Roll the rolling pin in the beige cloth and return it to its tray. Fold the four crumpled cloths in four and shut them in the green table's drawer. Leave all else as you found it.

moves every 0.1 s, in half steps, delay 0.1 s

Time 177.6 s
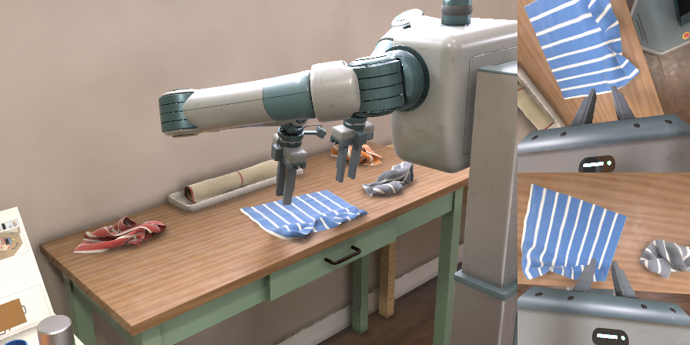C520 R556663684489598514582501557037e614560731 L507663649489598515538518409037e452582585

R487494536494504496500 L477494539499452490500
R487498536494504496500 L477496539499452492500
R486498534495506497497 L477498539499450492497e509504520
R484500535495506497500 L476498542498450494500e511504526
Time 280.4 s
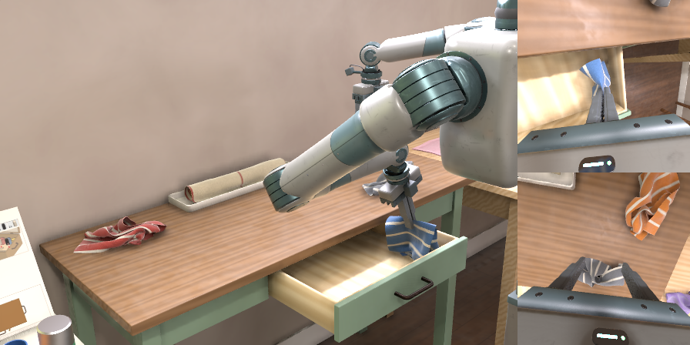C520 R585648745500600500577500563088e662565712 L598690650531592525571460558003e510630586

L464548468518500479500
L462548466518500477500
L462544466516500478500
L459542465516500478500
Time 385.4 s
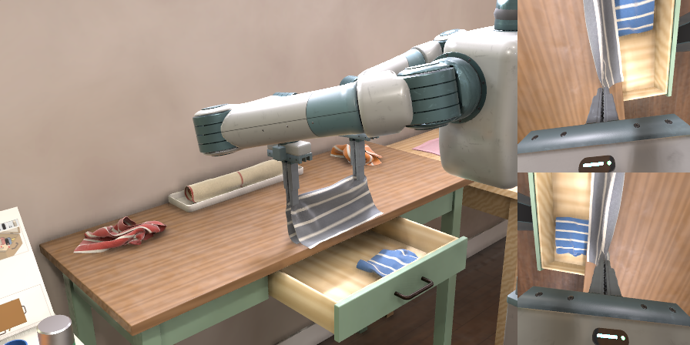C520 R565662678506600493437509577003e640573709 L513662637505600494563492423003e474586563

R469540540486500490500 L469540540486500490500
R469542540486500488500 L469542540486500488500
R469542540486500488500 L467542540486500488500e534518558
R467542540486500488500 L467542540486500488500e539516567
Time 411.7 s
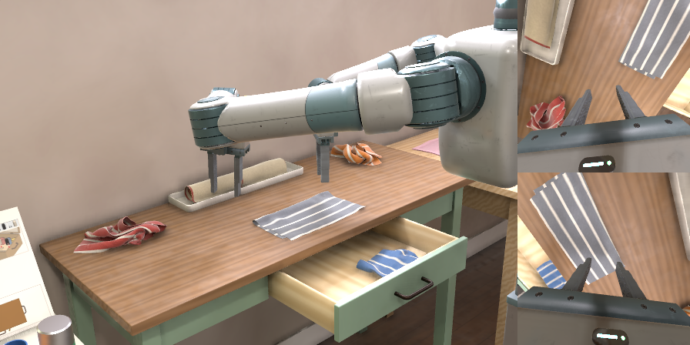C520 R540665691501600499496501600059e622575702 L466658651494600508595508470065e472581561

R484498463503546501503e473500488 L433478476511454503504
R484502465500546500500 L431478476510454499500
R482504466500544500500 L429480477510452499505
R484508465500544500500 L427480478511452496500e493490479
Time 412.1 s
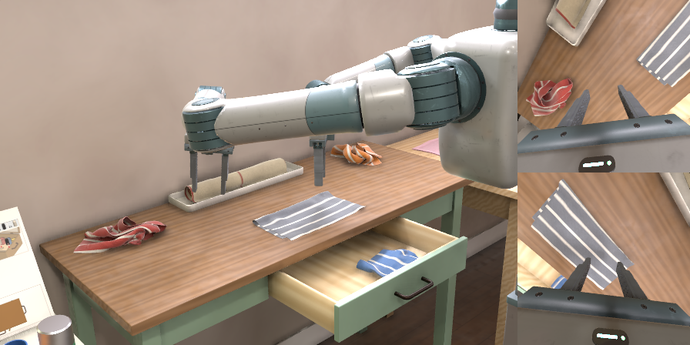C520 R537665685500600500522500597062e618575701 L455654647491599512599510495074e470581554

R484512465500544500504 L427480478512452498505e494492481
R484514465500544500500 L424480481512452498500e496492487
R482516464500544500500 L425480483512452498505
R482516466500544500500 L421482484511452496500
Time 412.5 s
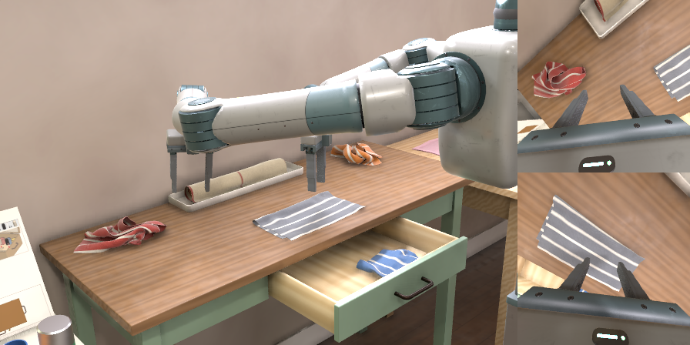C520 R534667680501600500546500589066e614577698 L443652644489598515597508523084e469579550

R482518466501544502503 L421482484511452496504
R482522466501544502500 L419484484511452496500
R483524468500544500500 L420484486510454499500
R486520471500538500500 L430488487508460499500
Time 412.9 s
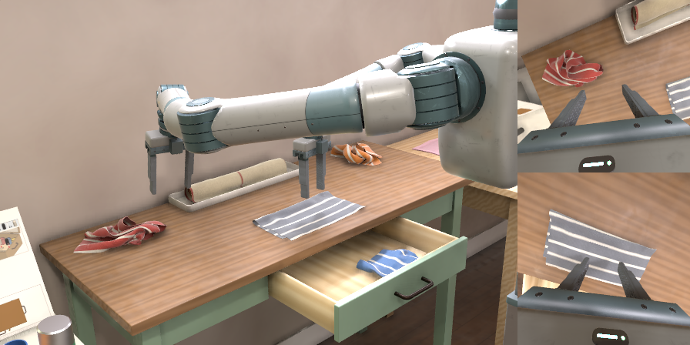C520 R530671674500600500566500575069e610580696 L429649641487597518588503548088e469579548

R489516478500530500500 L444490491508468499500
L467492494504480501500
R499504492 L484494497503490501503
hold
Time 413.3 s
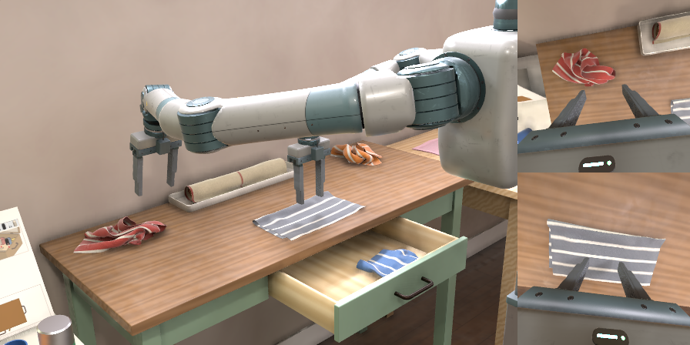C520 R528674671501600500577499563069e607583693 L420648639484597520578500563088e469579549

L502496499
hold
R502498499
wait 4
R504498501 L506496500
hold
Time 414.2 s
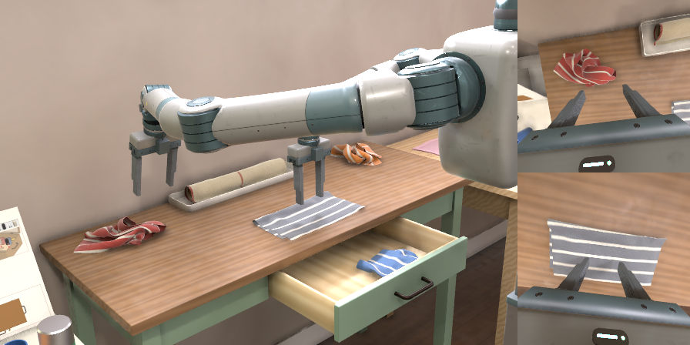C520 R528674671501600500577499563069e607583693 L420648640484597519578500563091e469579549

hold
hold
R504506501
R504514501
R504528501e496516493
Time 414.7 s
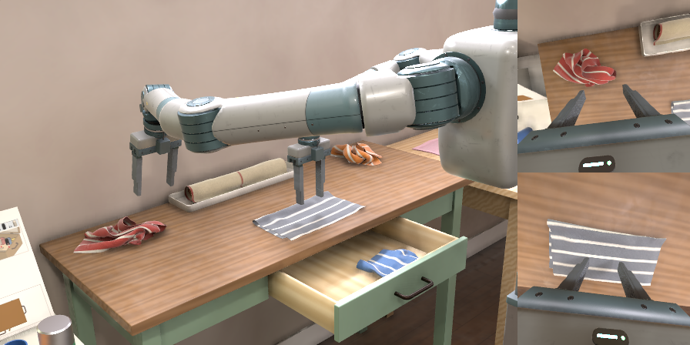C520 R528674671501600500577500563069e607583693 L420648640484597519578500563091e469579549

R504538501e495520491
R504544501501502502500
R505546503
R505540503
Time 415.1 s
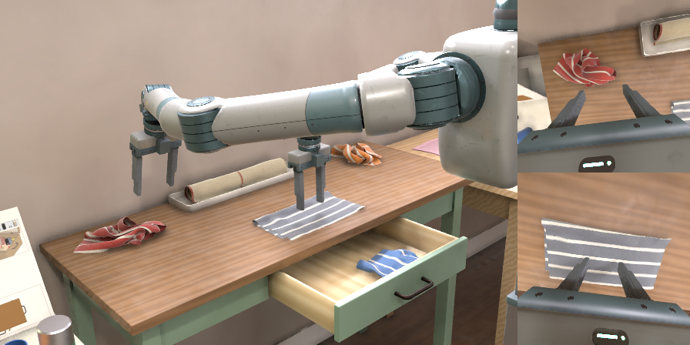C520 R529679671500600500578500563069e607586692 L420648640484597519578500563091e469579549

R504530501
R504518501
hold
hold
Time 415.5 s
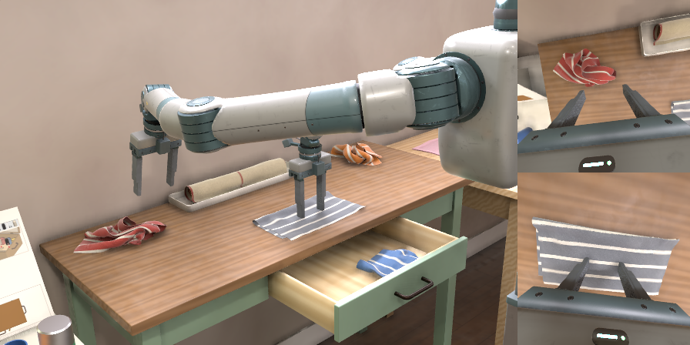C520 R529685671500600500578500563069e607589692 L420648640484597519578500563091e469579549

hold
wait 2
R502502499
R502504499
R502506499
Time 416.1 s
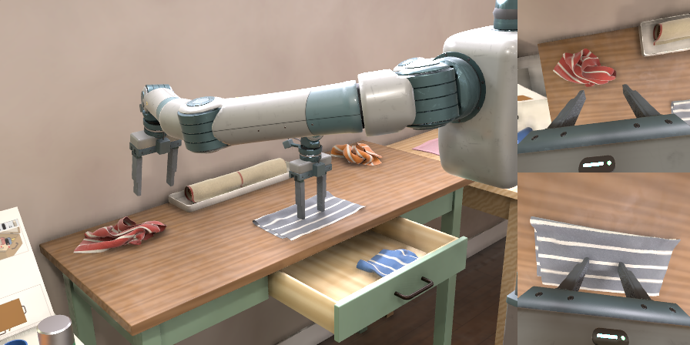C520 R529686671500600500578500563069e607590691 L420648640484597519578500563091e469579549

R504506499
R504508499
R504508499
hold
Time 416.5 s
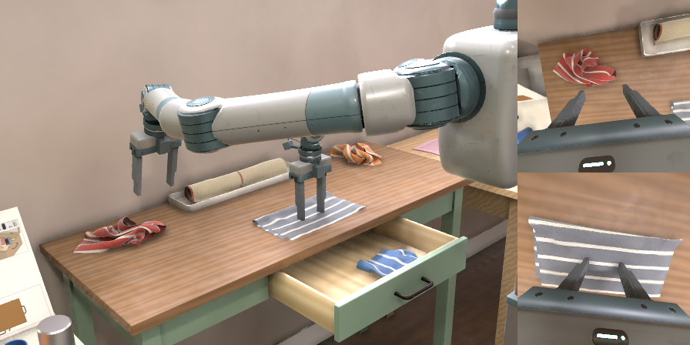C520 R529687671500600500578500563069e607590691 L420648640484597520578500563091e469579549

R504506499500500500491
hold
hold
R504504499
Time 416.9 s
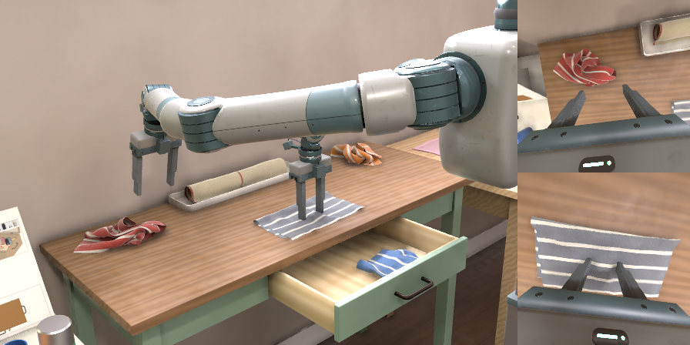C520 R529687671500600500578500562061e607590691 L420648640484597520578500563091e469579550

R504504499500500500490
R504504499500500500490
hold
hold
R504504499500500500493
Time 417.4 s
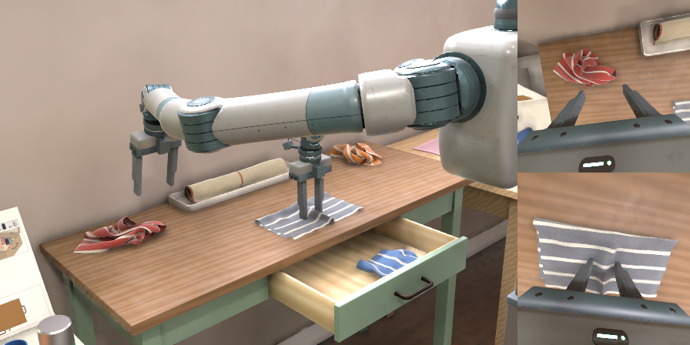C520 R529687671500600500578500562051e607590691 L420648640484597520578500563091e469579549

hold
hold
hold
R504504499498500501490
hold
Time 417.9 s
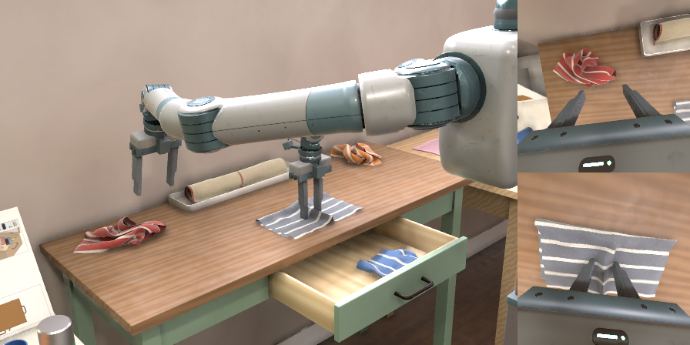C520 R529687671500600500578500562044e607590691 L420648640484597520578500563091e469579549

hold
hold
R504504501500500500492
hold
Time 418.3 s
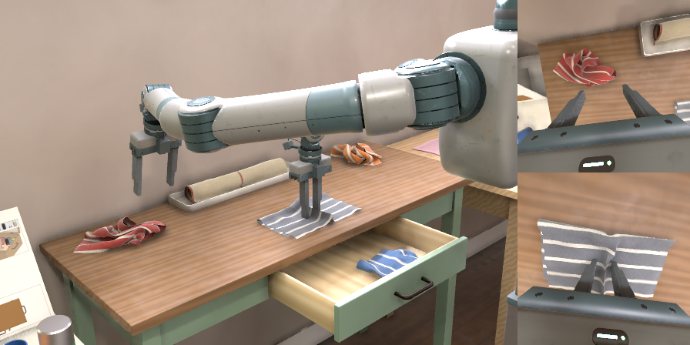C520 R529687671500600500578500562034e607591691 L420648640484597520578500563091e469579549

hold
hold
R504504499500500500490
hold
hold
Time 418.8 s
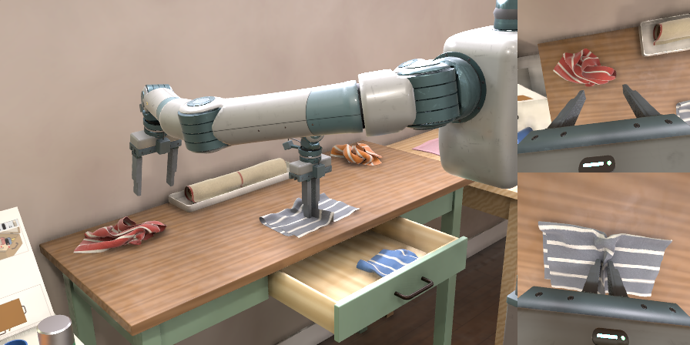C520 R529687671500600500578500563017e607591691 L420648640484597520578500563091e469579549

hold
R504504499500500500492
hold
hold
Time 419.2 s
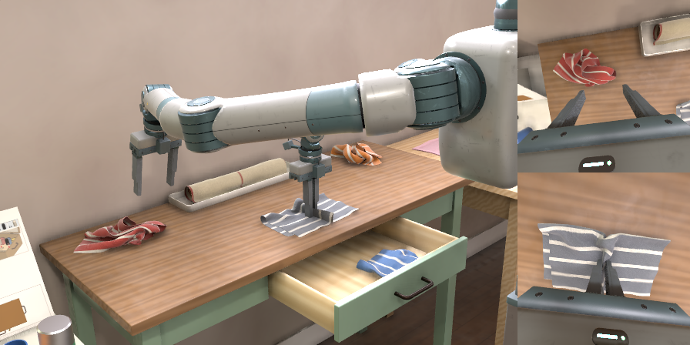C520 R529687671500600500578500562009e607591691 L420648640484597520578500563091e469579549

hold
R502504499500500500495
hold
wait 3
R502504499500500500490
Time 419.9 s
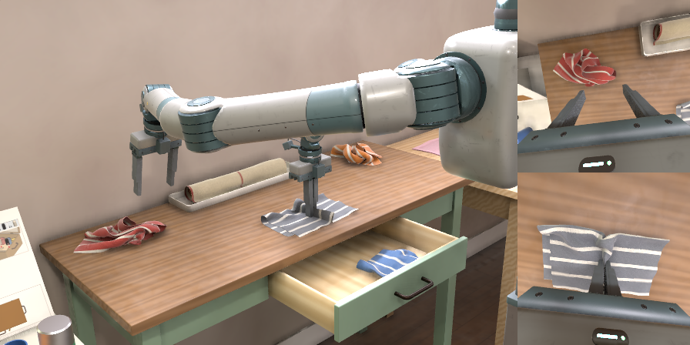C520 R529687672500600500578500562003e607591691 L420648640484597520578500563091e469579549

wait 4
R504492499
R504478499
R502454499499498503500
R501434497
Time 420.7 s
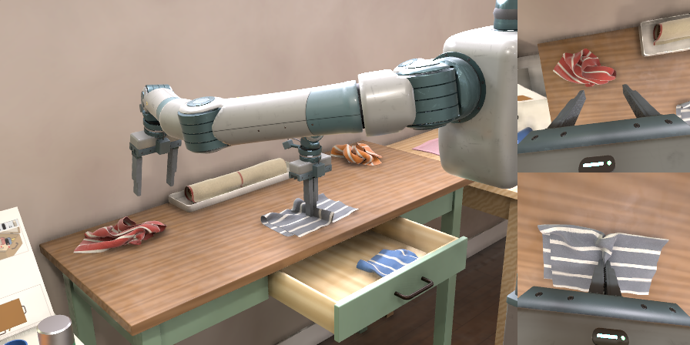C520 R529685671500600500578500562003e607590691 L420648640484597519578500563091e469579549

R501422497
R503420497
R503418497e494450508
R503420497
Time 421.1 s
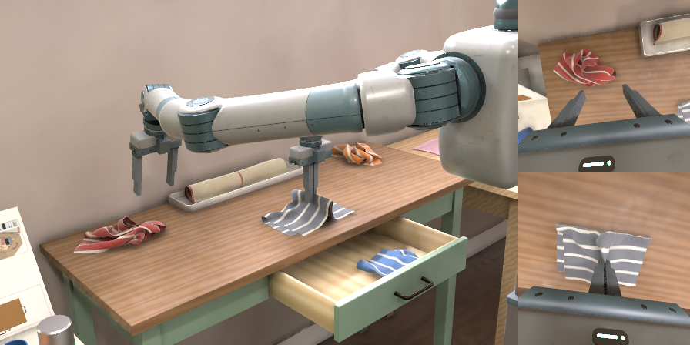C520 R529674671499600500578501563003e609584694 L420648640484597520578500563091e469579549

R504418494
R504420492
R505420490
R506422487
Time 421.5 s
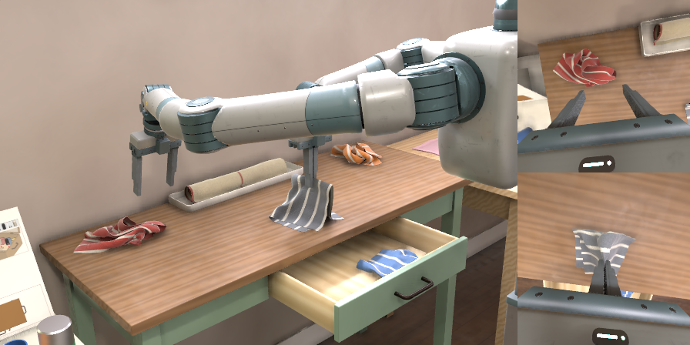C520 R529661670499600500578501563003e609576696 L420648640484597519578500563091e469579549

R506432487
R505446490
R504466494
hold
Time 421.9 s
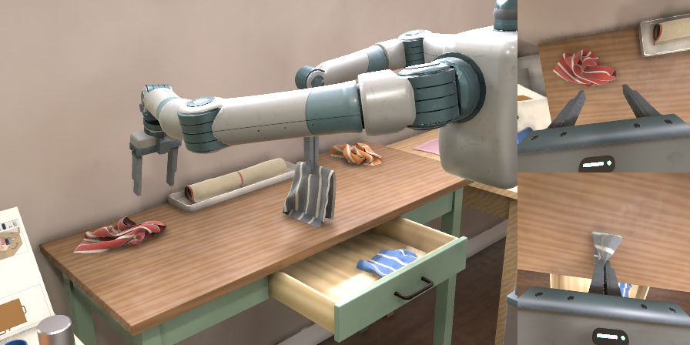C520 R529651669499600500578501563003e610570697 L420648640484597520578500563091e469579549

hold
hold
hold
hold
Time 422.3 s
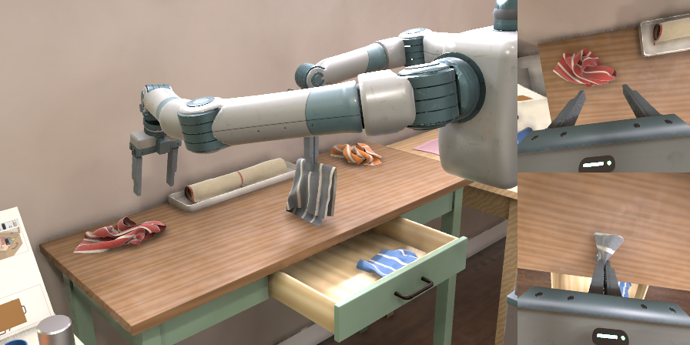C520 R529649669499600500578501563003e610569697 L420648640484597519578500563091e469579549

hold
hold
hold
hold
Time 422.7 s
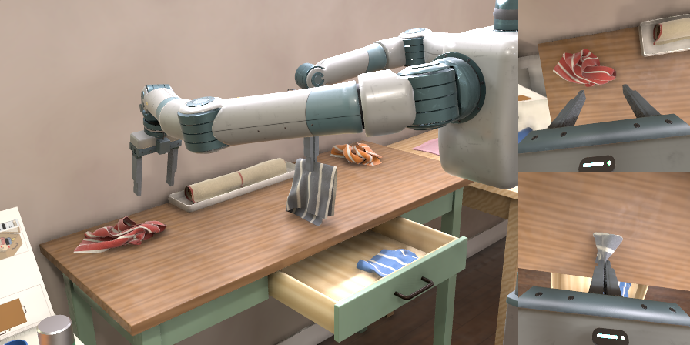C520 R529649669499600500578501563003e610569697 L420648640484597520578500563091e469579549

hold
hold
hold
hold
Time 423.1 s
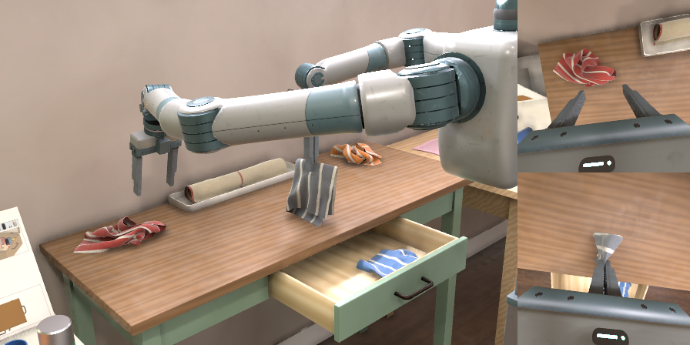C520 R529649669499600500578501563003e610569697 L420648640484597519578500563091e469579549

hold
hold
hold
hold
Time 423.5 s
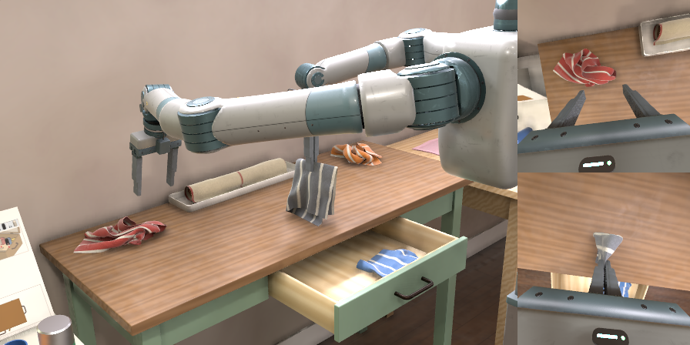C520 R529649669499600500578501563003e610569697 L420648640484597519578500563091e469579549

hold
hold
R502494480
R501492458499500503500
R497490425497500503500e479500486
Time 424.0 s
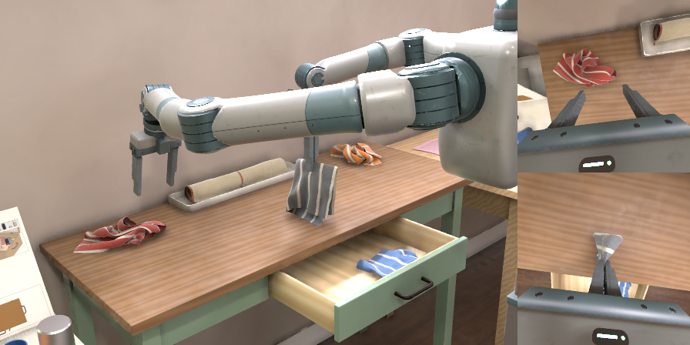C520 R529649668499600499578501563003e610569697 L420648640484597519578500563091e469579549

R495490401496500506500e474498483
R492490385494500506500 Le502498512
R492492380494500506500
R488492380494500506500
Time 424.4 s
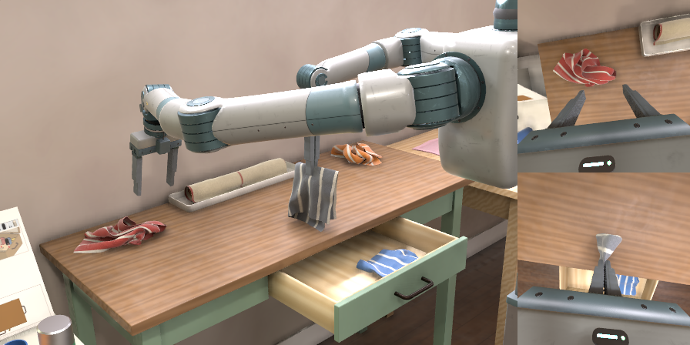C520 R528648655497600498578504563003e606568694 L420648640484597519578500563091e469579549

R488494380494500506500
R486496380494498508500
R484496379492498509500
R480496380492500509500
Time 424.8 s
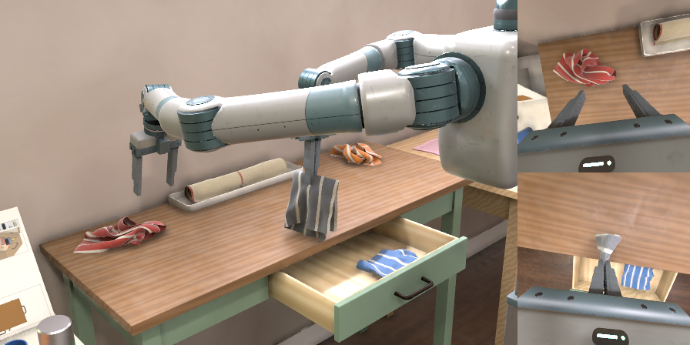C520 R526647635493600495577509563003e599569689 L420648640484597519578500563091e469578549

R475498378492500509500
R470500371492500509500
R467504361492500509500e433518429
R463508356494500508500
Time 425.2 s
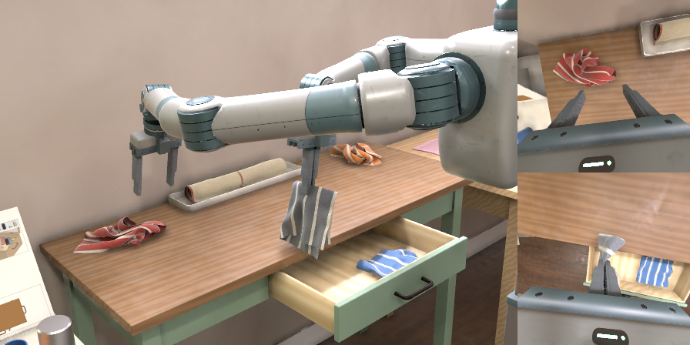C520 R522647616489599491577514563003e590572681 L420648640484597519578500563091e469578549

R461512355494500508500
R462516365492500509500
R466520378492500509500
R474522408492500509500
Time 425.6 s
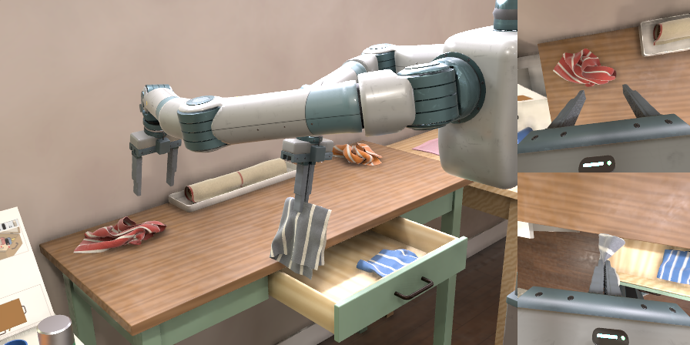C520 R516649593485598488576519562003e579575667 L420648640484597520578500563091e469578549

R483528436494500508500
R493548465e493536477
R499568484497500505500e499542485
R500582494
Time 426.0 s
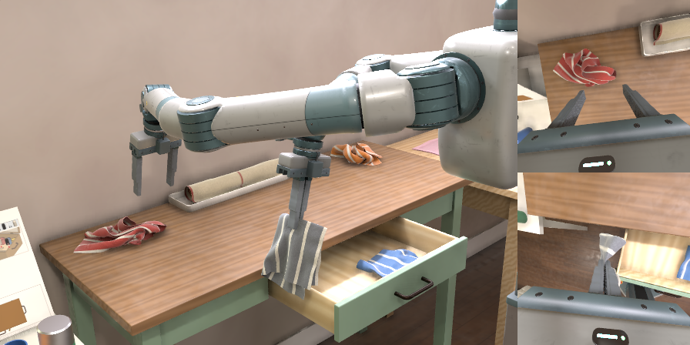C520 R512654580481597484575524561003e574581659 L420648640484597520578500563091e469578550

R504582501
R513566508499500503500
R522546516497500503500
R521522514
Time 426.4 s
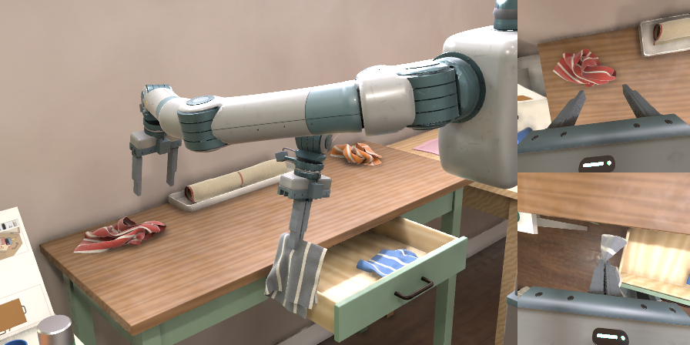C520 R512667580480597484575525561003e575588658 L420648640484597520578500563091e469578550

L504496501
hold
hold
hold
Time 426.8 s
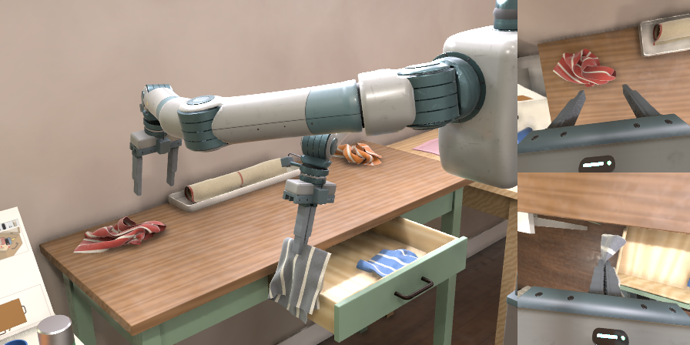C520 R514670582479596482575527561003e578591661 L420648640484597519578500563091e469578550

hold
R504498501
R504498501501500502500
hold
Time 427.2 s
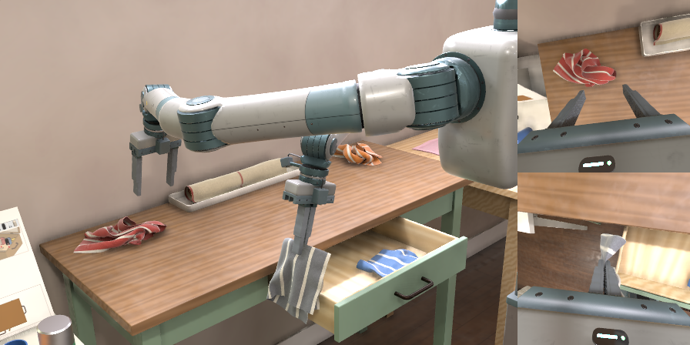C520 R514671581479596482575527561003e578591661 L420648640484597520578500563091e469578550

hold
R516502511499500503500
R537506528497500505500
R555512545e547510560
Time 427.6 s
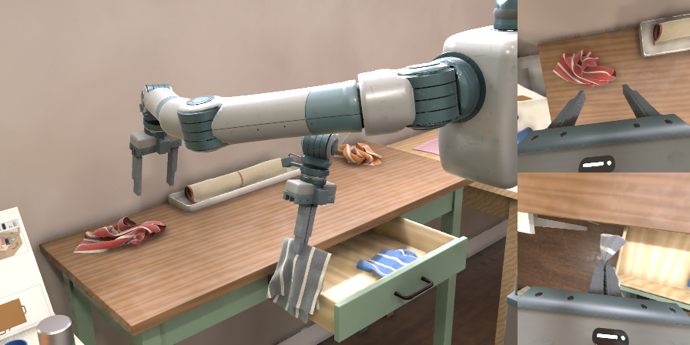C520 R514671582479596483574527561003e578591661 L420648640484597520578500563091e469578550

R565516550496500506500e555512566
R562522547494500508500
R553530539489500512500
R545538534486500515500
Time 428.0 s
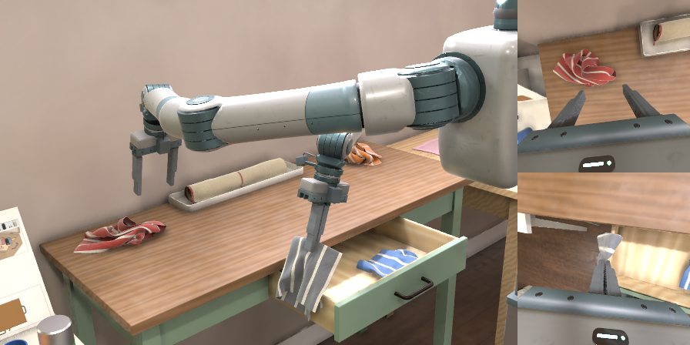C520 R523673589475595481574531560003e586593671 L420648640484597520578500563091e469578550

R539544529485500518500
R538550527485500520500
R538552527485500520500
R538554527485500520500e593562539
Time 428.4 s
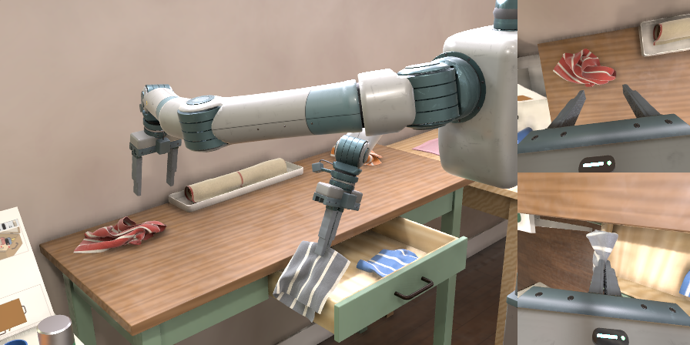C520 R529680594467591474570542557003e599602680 L420648640484597520578500563091e469578550

R538552525485500520500e593558535
R536552526485500520500e593556528
R536552526485500520500e596554523
R538550527485500518500
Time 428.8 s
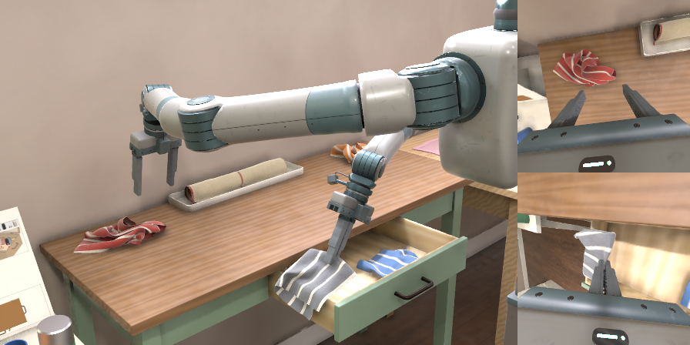C520 R535689599458584466565554553003e614612686 L420648640484597520578500563091e469578550

R538548527487500517500
R542546531489500516500
R544544532490500514500
R547540535491500511500
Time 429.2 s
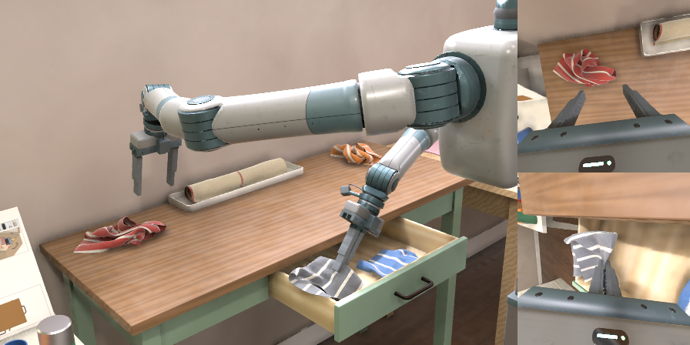C520 R541697603450577460560564549003e629620689 L420648640484597520578500563091e469578550

R550536536491500511500
R550534538492500509500
R553532539e560498516
R554530541497500505500e552490517
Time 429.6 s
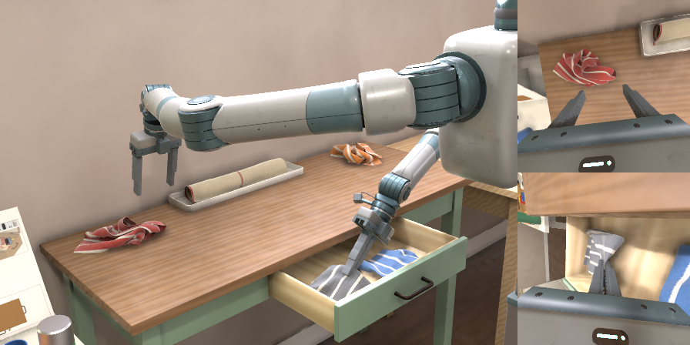C520 R548704609446572456556569546003e643623691 L420648640484597520578500563091e469578550

R555528541
R550522538
R544518532
R530510522
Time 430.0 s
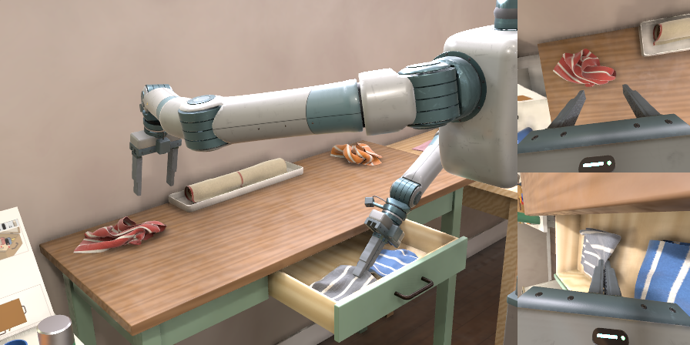C520 R556709616445570456554571545003e652622694 L420648640484597519578500563091e469578550

hold
hold
hold
hold
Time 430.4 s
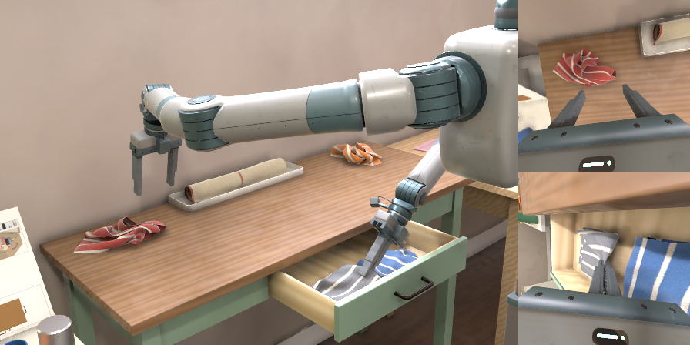C520 R560710619445570456554571545003e655621695 L420648640484597519578500563091e469578550

hold
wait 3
R502498499500500500510
R502498499500500500519
R504496501
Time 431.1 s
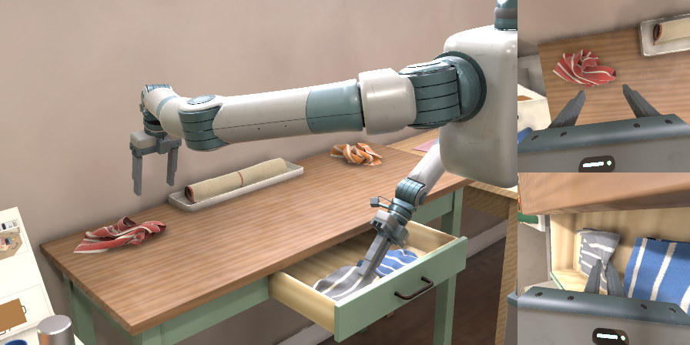C520 R560710619445570456554571545022e655621695 L420648640484597519578500563091e469578550

R507494502
R513488506
R519482513500500500503
R527474518
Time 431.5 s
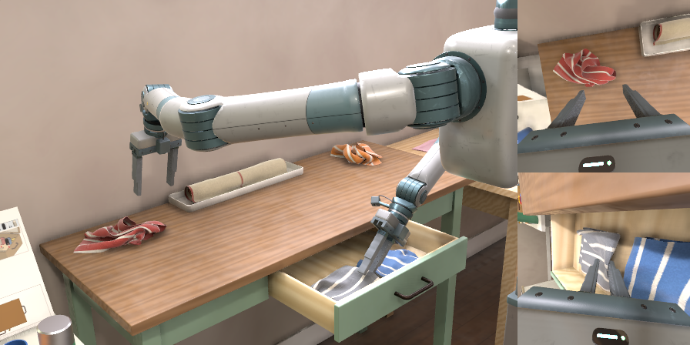C520 R561709620445571456554571545025e656621696 L420648640484597519578500563091e469578550

R533468523
R533462523
R525458519499500498505
R517456513506500492500
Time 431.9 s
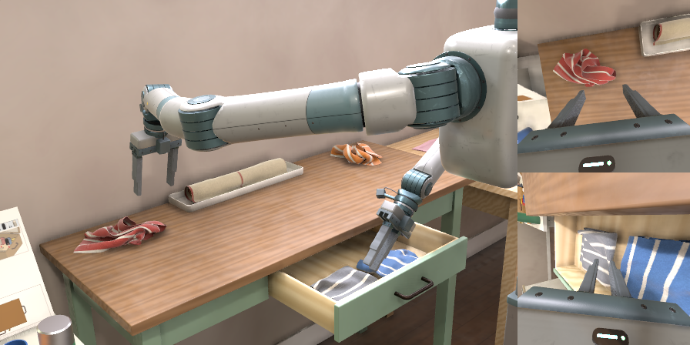C520 R565704623445571456554571545030e660616699 L420648640484597519578500563091e469578550

R509456510513500483504e461448523
R502454508519500475500
R499448509522500472504
R495444510522500472500
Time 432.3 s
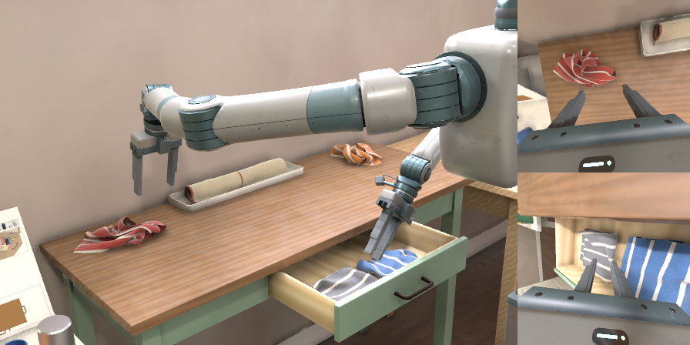C520 R566697625451578461561562549038e658609702 L420648640484597519578500563091e469578550

R494438513524500471504
R490434516524500469500
R485428520524500469504e388398505
R482422521522500470500e386388498
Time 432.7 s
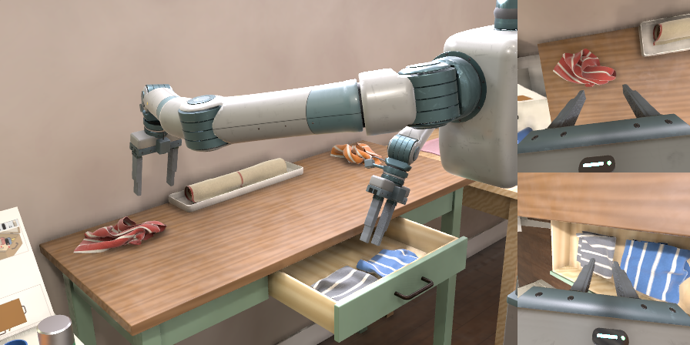C520 R565687628465589472570545556046e644598704 L420648640484597519578500563091e469578550

R476418523522500472504e390382492
R473412526522500472500
R471414526522500472500
R479434520
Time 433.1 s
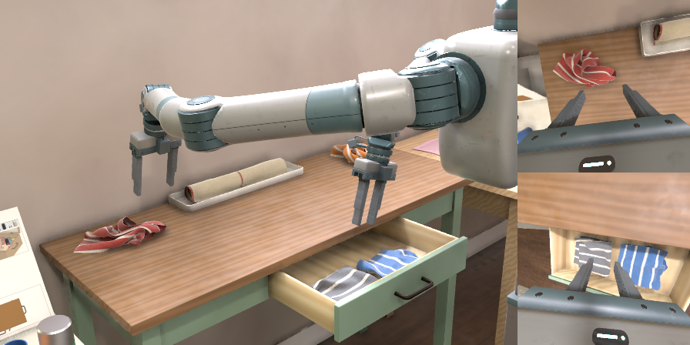C520 R560675632480597484575526560050e626580704 L420648640484597519578500563091e469578550

R490462509509500489500
hold
hold
hold
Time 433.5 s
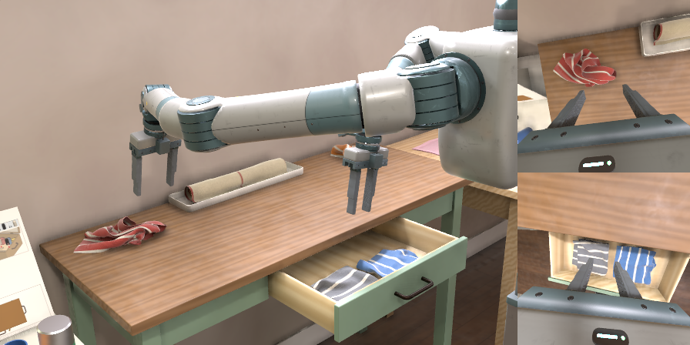C520 R558668633487598489577517562050e618569701 L420648640484597520578500563091e469578550

hold
R508488512500494500500 L493494498503494501497
R516474529502488499500 L484490495504490505492
R528456554504482499500 L468486494505482509500
